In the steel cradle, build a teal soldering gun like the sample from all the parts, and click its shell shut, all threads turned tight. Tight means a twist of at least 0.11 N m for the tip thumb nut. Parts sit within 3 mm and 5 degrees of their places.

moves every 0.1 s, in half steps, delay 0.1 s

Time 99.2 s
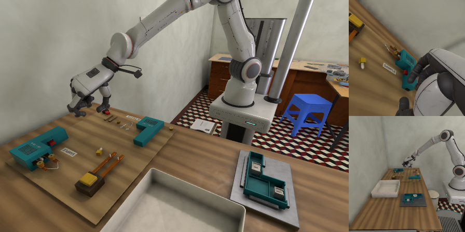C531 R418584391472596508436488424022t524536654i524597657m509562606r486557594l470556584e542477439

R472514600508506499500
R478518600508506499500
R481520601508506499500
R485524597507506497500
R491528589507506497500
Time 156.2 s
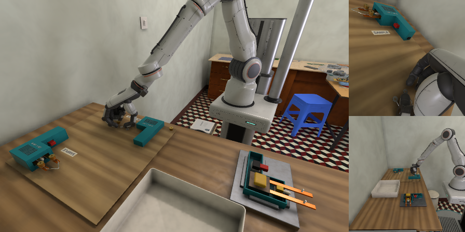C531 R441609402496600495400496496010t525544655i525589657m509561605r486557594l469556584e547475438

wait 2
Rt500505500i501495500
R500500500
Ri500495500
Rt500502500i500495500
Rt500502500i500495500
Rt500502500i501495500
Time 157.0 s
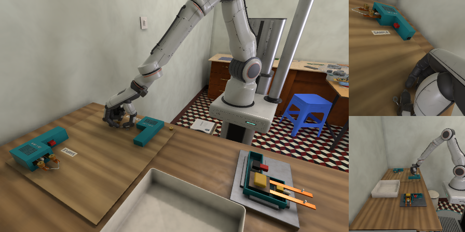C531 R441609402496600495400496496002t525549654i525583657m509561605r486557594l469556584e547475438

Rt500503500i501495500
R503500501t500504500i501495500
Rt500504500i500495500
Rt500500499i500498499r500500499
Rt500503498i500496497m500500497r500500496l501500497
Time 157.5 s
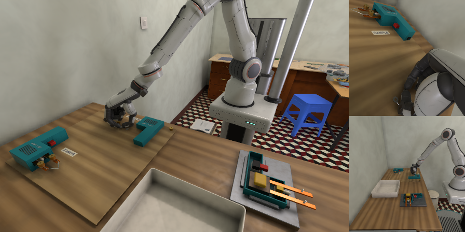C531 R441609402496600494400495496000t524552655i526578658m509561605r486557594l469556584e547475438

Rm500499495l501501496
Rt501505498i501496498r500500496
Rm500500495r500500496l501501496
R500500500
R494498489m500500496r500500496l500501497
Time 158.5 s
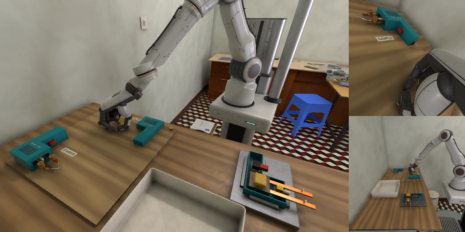C531 R437609394496600495400496496000t524552655i526578657m509562593r486559583l469558575e544477435

R493496488m500500502r500500502
hold
R500498500
hold
Rt500502499i500498499m500500501
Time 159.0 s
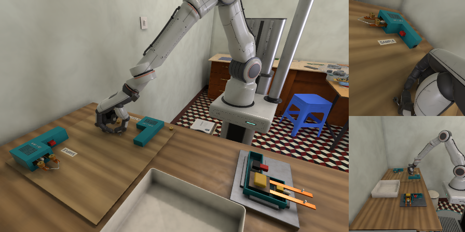C531 R435609392496600495400496496000t524552655i526578657m509562595r486559585l470557577e543478433

Rt500501500i500499500
Rt500499500i500501500m500500499
Rt500498500i500502500m500500499
R503498501t500497500i500503500
Rt500493500i499509500m500500503r500500503l500499502
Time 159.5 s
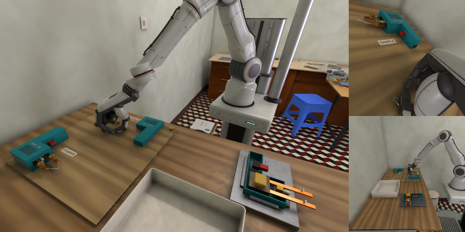C531 R435609392496600495400496496000t524550655i526579657m509562595r486559585l470557577e543478433

Rt500488500i498513499r500498504
Rt500485501i498516499m500500503r500498505l500499502
Rt499489500i498512499m499500507r500499504l500500502
Rt499492500i499507500m499500507r500500503l501500502
Rr500500503l501500502
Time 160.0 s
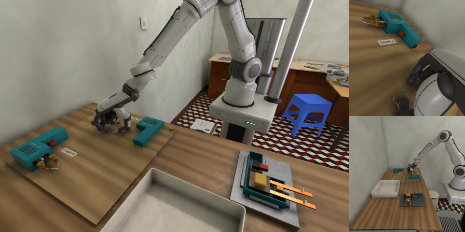C531 R435609392496600495400496496025t523534655i524598656m509562602r486557591l469556580e543478433

Rt500497500m500500502r500500502l501500502
Rl500500503
hold
R501496502
R501490502
R503482501500502500500t500501500
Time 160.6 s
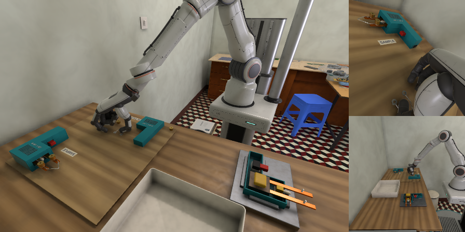C531 R435609392496600495400496496029t523531654i523600656m509562605r486557594l469556584e543478433

R506482504500508500500t500503500
R510488505500514500500
R511494507500518500500
R512494508500522500500
R514494508500522500500
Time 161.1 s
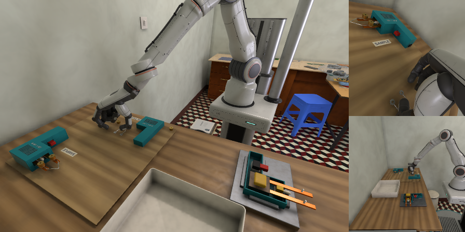C531 R437606393495600495400496506026t523533655i523600656m509562605r486557594l469556584e545477433

R514494508502520499500
R512496508502520499500
R513496506499520498500
R513496506499520498500
R512496508500522500500
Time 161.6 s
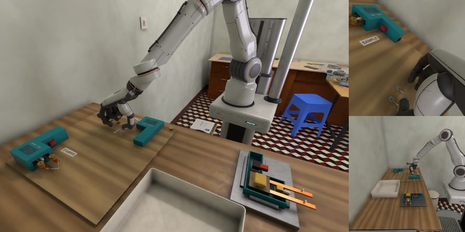C531 R440605395495600496404496526026t523533655i523600656m509562605r486557594l469556584e547476432

R512496508500520500500
R511496507499518498500
R509496507501516497500
R508496505502512499500
hold
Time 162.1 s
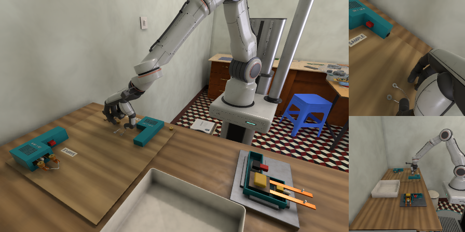C531 R443604397495600496410497544026t523533655i523600656m509562605r486557594l469556584e548476430

hold
hold
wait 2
R502500499
hold
hold
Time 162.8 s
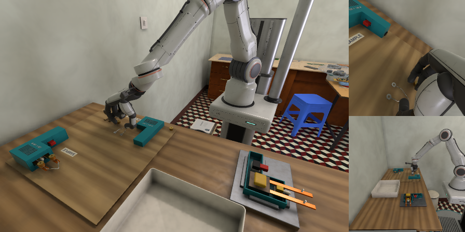C531 R443604397495600497411497545026t523533655i523600656m509562605r486557594l469556584e548476430

hold
R502500499
R503504497500498500500
R502506495500496500500
R502508495
R502508495498498501500
R502508495498496501500
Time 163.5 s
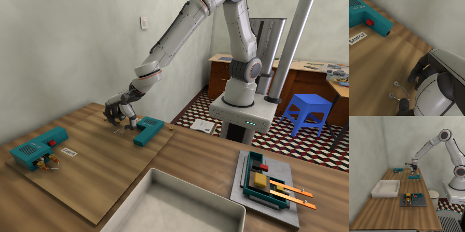C531 R443606396495600497410497544026t523533655i523600656m509562605r486557594l469556584e547477429

R502508495500496500500
R500506494
R498504494
R499506498
R501508502
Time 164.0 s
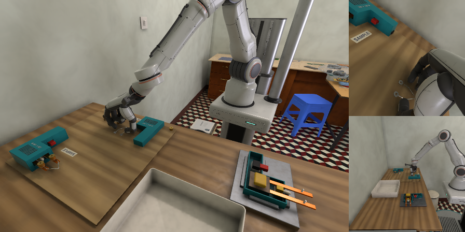C531 R443608394495600497409497542026t523533655i523600656m509562605r486557594l469556584e546478428

R501508502
R503506501
R503498501
hold
R501498502
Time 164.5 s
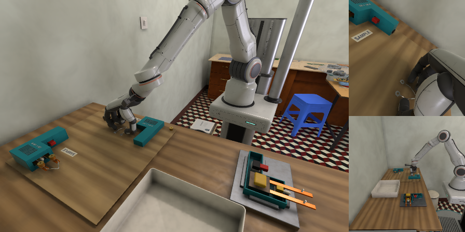C531 R443609394495600496409497542026t523534654i523600656m509562605r486557594l469556584e546478427

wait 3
R503500501t501506500i501495500
R503502501
Ri501495500
Ri500495500
Ri500495500
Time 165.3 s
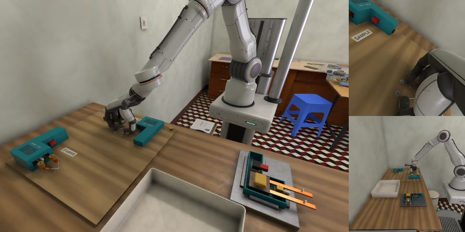C531 R443609394495600496409497542018t524539654i524594657m509562605r486557594l469556584e546478427

Rt500502501i500495500
Rt500503500i500495500
Rt500499500i500499499
R501502502t500501499i500497498m500500499r500500498l501500499
Rt501503499i501495498m500500495r500500496l501501496
Ri501496498r500500496
Rt501505499i501495498m500500495r500500496l501501496
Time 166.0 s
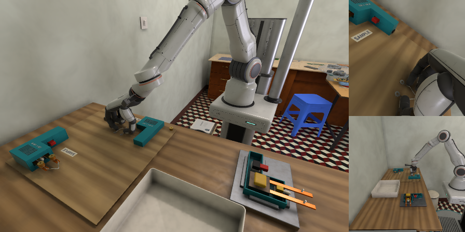C531 R443609394495600496409497542016t524539654i525591656m509562603r486557592l470556583e545478427

Rm500500496r500500496l501501497
Rm500500496r500500496l500501497
Rm500500496r500501496l500501497
R503492501m500500496r500501496l500501497
R503482501m500500496r500501496l500501497
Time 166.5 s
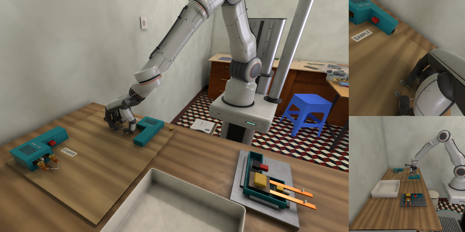C531 R443609394495600496409497542016t524539654i525590656m509562596r486557585l470558577e545478427

R502474499m500500496r499501497l500501497
R504468494499502503500
R518458478497508508500m500502498r499502498l500500498
R534452459493512511500
R549452437490518514500
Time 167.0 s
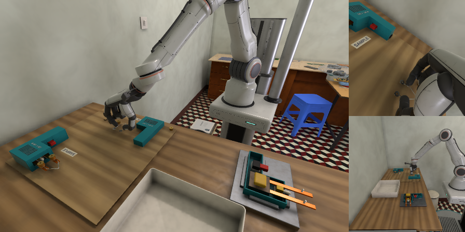C531 R444602392492600496411495544016t524539655i525590656m509563590r486559581l469560573e550476429

R561460424487522518500m500500499r500502499
R568468421484524515500
R570472420481524512500
R574478423479524506500
R574482425479524501500
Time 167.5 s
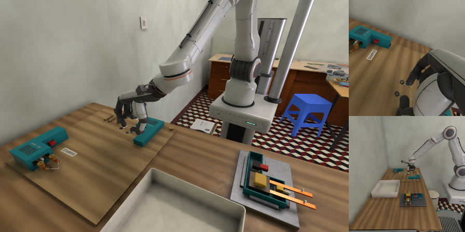C531 R462591370475596485424490565016t524539655i525590656m509564589r486561579l469559572e562472424

R579482425478524500500
R579484427479524495500
R581486431481522490500
R583486432482522487500
R587488435484522485500
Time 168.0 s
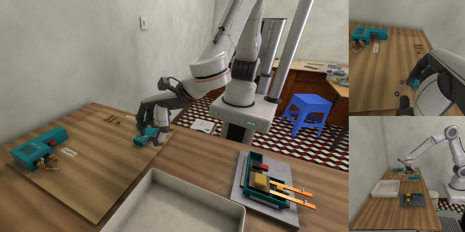C531 R481587351471593475440503580016t524539655i525590656m509564589r486561579l469559572e567473419

R587490437485524484500
R587492442487524483500
R590492445487522482500
R594494448487522482500
R594494449488524481500
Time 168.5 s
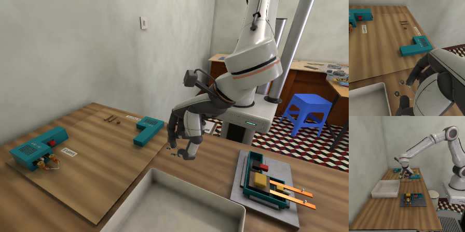C531 R508584333477592469463522590016t525539655i525590656m509564589r486561579l469559572e572475412

R598494453490524478500
R597496457490522478500
R598498461492524479500
R601500462496524478500
R602500466500524478500
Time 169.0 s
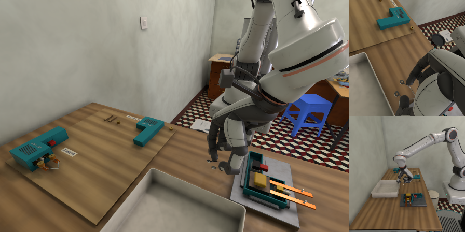C531 R532583322484593466488532594016t525539655i525590656m509564589r486561579l469559572e575478407

R605502467505526479500
R606506471509526479500
R605508473512526481500
R600510477517526483500
R599514480520526486500
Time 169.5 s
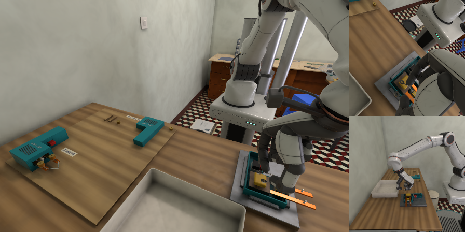C531 R560585313492597476516525596016t525539655i525590656m509564589r486561579l469559572e578485395

R596520483524526489500
R589524486525524493500
R571530490522520496500
R555532494518514497500
R535530497512510498500
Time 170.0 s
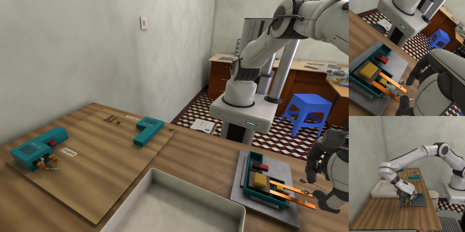C531 R587591310495600502540500591016t525539655i525590656m509564589r486561579l469559572e584506377

R517526500
R505516502
R501504502499500498500
hold
hold
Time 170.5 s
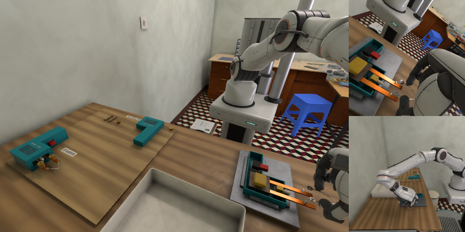C531 R590596310496600506543496590016t525539655i525590656m509564589r486561579l469559572e585509375

hold
hold
R497498503
hold
R498496505
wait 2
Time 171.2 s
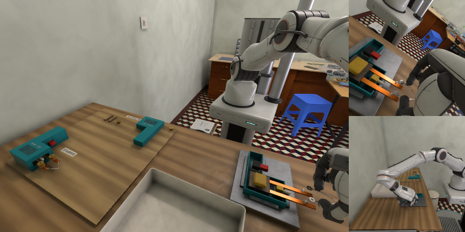C531 R590596310497600506543496590016t525539655i525590656m509564589r486561579l469559572e584509375

hold
R491504505497498503500
R486508508496498506500
R489506506497498503500
R495504504
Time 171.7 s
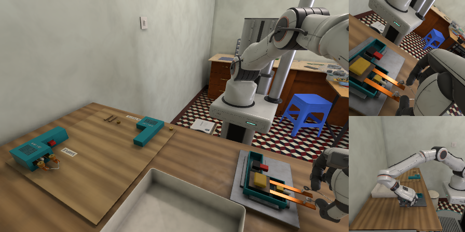C531 R588597310494600504542498591016t525539655i525590656m509564589r486561579l469559572e584507376

R497502503
R499502503
R499502503
R501502502
hold
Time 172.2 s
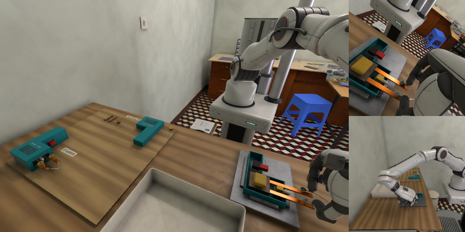C531 R587599311494600504542499591016t525539655i525590656m509564589r486561579l469559572e584507376

hold
R500498504t499506498i500496499
hold
hold
R499500503
